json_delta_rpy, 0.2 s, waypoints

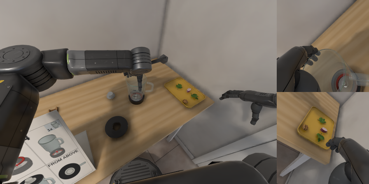R 245 -504 122, 0 0 -100, 96 27 0, 96, tips 15 -25 116, 21 119 116, 4 120 118, -12 119 114, -28 116 93. L 471 -73 159, 2 -2 -100, -98 -18 -1, 96, tips 16 8 123, 22 -116 118, 4 -111 125, -12 -106 122, -28 -103 103. Base. Head -10 49. Camera 70 -17 544, 65 -11 -76, -17 -99 0

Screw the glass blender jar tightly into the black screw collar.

{"right": {"position": {"x": 0.9, "y": -0.3, "z": 0.2}, "thumb": {"thumb_x": 0.0, "thumb_y": 0.0, "thumb_z": -0.7}, "index": {"index_x": 0.1, "index_y": -0.7, "index_z": 0.1}, "middle": {"middle_x": 0.0, "middle_y": -1.0, "middle_z": -0.4}, "ring": {"ring_x": -0.1, "ring_y": 0.7, "ring_z": -0.5}, "little": {"little_x": -0.1, "little_y": 0.7, "little_z": -0.8}}, "left": {"position": {"x": -2.0, "y": 4.3, "z": -6.4}, "rotation": {"roll": 0.0, "pitch": 0.5, "yaw": -30.0}, "grip": 0.96, "thumb": {"thumb_x": -5.1, "thumb_y": -30.8, "thumb_z": 1.0}, "index": {"index_x": -2.9, "index_y": 27.9, "index_z": 7.0}, "middle": {"middle_x": 1.1, "middle_y": 24.1, "middle_z": 1.9}, "ring": {"ring_x": 0.6, "ring_y": 7.8, "ring_z": 1.8}, "little": {"little_x": -0.2, "little_y": -1.2, "little_z": -0.3}}, "base": {"forward": -0.1, "left": -0.1, "turn_left": 0.0}, "head": {"pan": -0.5, "tilt": -0.1}}
